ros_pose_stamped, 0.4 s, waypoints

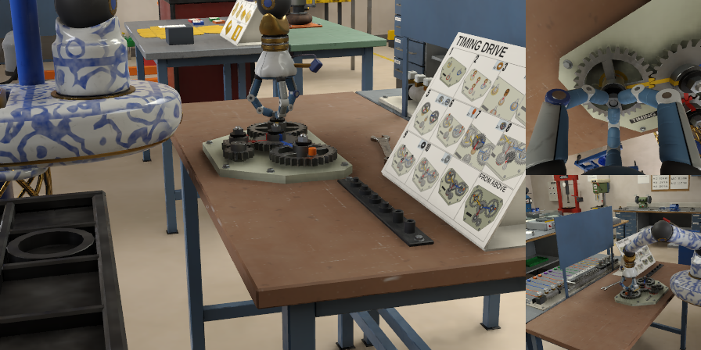R 454 144 62, 0 0 -100, -84 -54 0, 16, tips 0 -16 132, 14 8 132, -13 8 132. Base. Camera 34 -1599 452, 21 94 -28, 97 -22 -3
pose: {position: {x: 0.4543, y: 0.1444, z: 0.0622}, orientation: {x: -0.877, y: 0.480, z: 0.001, w: 0.002}}
gripper: {position: 0.0156}
thumb: {thumb_x: 0.0000, thumb_y: -0.0162, thumb_z: 0.1318}
index: {index_x: 0.0141, index_y: 0.0077, index_z: 0.1322}
middle: {middle_x: -0.0127, middle_y: 0.0083, middle_z: 0.1321}
base: {forward: 0.0000, left: 0.0000, turn_left: 0.000}

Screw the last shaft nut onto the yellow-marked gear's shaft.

pose: {position: {x: 0.4553, y: 0.1446, z: 0.0628}, orientation: {x: -0.954, y: 0.300, z: 0.001, w: 0.002}}
gripper: {position: 0.0218}
thumb: {thumb_x: 0.0000, thumb_y: -0.0192, thumb_z: 0.1313}
index: {index_x: 0.0168, index_y: 0.0094, index_z: 0.1315}
middle: {middle_x: -0.0161, middle_y: 0.0092, middle_z: 0.1314}
